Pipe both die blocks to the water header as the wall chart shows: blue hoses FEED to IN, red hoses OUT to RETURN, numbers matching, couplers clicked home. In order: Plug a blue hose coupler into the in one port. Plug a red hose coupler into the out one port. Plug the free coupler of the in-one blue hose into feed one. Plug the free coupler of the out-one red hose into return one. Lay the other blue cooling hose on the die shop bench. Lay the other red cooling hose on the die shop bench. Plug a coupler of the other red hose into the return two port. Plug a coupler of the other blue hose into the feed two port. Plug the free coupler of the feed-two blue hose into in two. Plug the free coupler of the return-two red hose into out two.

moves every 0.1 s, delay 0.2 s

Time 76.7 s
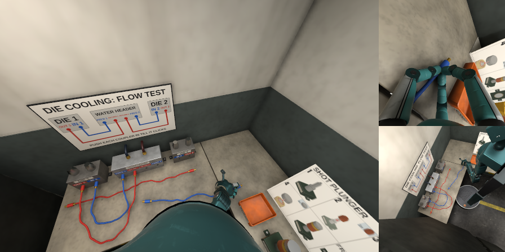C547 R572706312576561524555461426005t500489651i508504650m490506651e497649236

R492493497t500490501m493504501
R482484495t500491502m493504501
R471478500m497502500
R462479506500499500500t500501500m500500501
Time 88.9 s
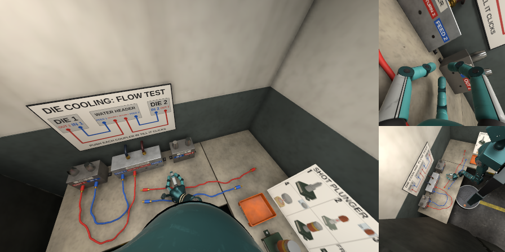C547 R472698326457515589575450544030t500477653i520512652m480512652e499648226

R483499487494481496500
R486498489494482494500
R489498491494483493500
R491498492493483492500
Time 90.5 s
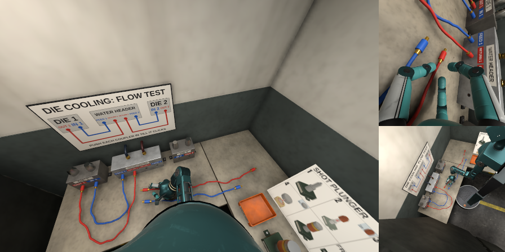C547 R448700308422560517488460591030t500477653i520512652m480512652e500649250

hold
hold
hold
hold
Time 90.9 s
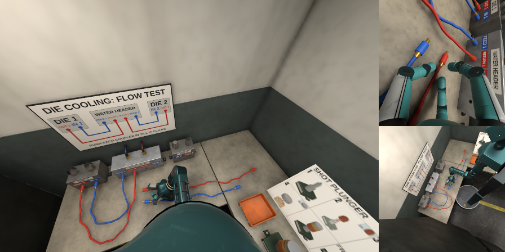C547 R446702308423562515485460591030t500477653i520512652m480512652e500649251

hold
R492505504500497502500
R484510507500495504500
R483511507
R488509503
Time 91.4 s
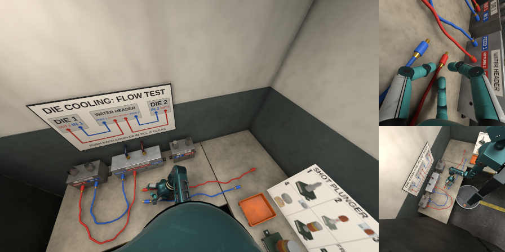C547 R444703309421560513484460590030t500477653i520512652m480512652e499649253

R492506501
R494504500t500503500i498499500m502499500
R497503500t500508500i493496500m507496500
R499504500t500504500i491495500m509495500
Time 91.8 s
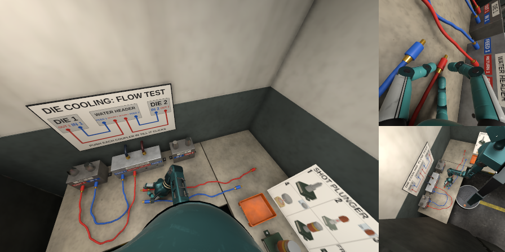C547 R439706310420559511483460590029t500478652i520512652m480512652e498648258

R500504501t500505500i496498500m504498500
R500504501t500502500i498499500m502499500
Rt500505498i494496496m506496496
Rt500511495i485491492m514492492
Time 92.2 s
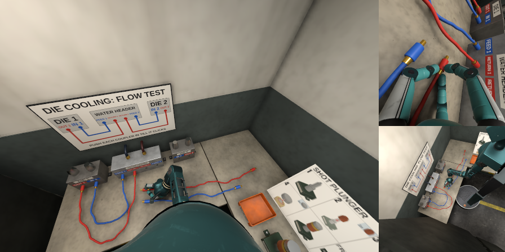C547 R438707310420558511483460590014t500485652i513508652m487508652e497648259

Rt500515492i481489488m520489487
Ri483490489m519489488
R500501500
R500500500
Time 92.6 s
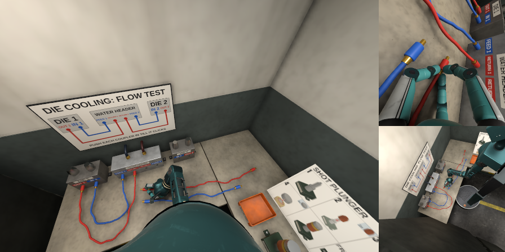C547 R438707311419558511483459590009t500487651i510506651m489507651e497648259

R500499500
hold
hold
hold
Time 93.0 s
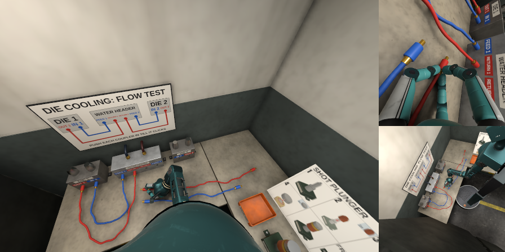C547 R438707310419558511483459590007t500487651i509505650m489507651e497648259

R500501501499504500500
R500501502498509500500
R500501503496515500500
R499501503496518500500
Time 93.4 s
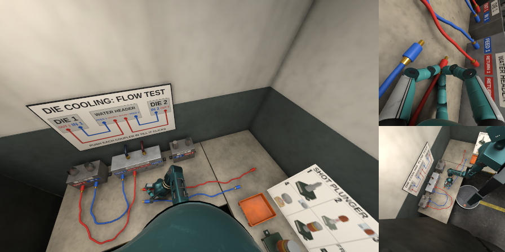C547 R438707311420558513486460591007t500487651i508505650m489507651e497648258

R499501504495519501500
R499501504495519502500
R499501504495519502500
R499501504495519502500
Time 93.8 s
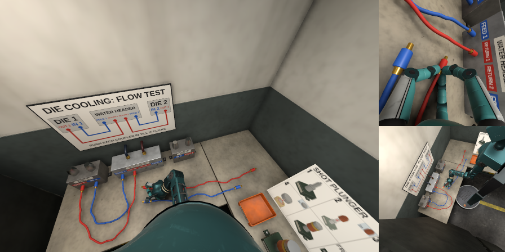C547 R438707313424558529509466594007t500487651i508505649m489507651e499649252

R499501504495519503500
R499501504496519503500
R498501503497520502500
R498501503499520501500
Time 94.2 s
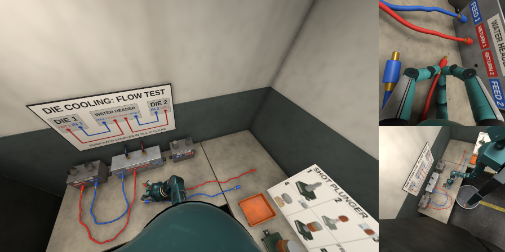C547 R438707315431558544535473590007t500487651i508504649m489507651e501650245

R498502503500520500500
R498501503500520500500
R498501503499520500500
R498501503500520500500
